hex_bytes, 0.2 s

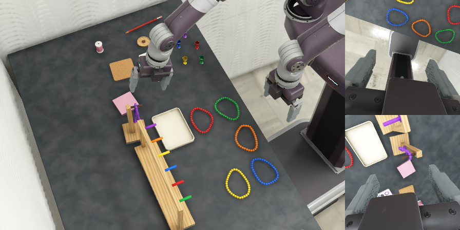R -115 1311 916, -26 96 -8, -93 -27 -25, 94. L 275 1224 783, 0 100 0, -53 0 85, 94. Camera 1579, -2 85 52, 100 3 0

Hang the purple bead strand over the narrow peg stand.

7FD7DA7A3800800800009800800800800800800000
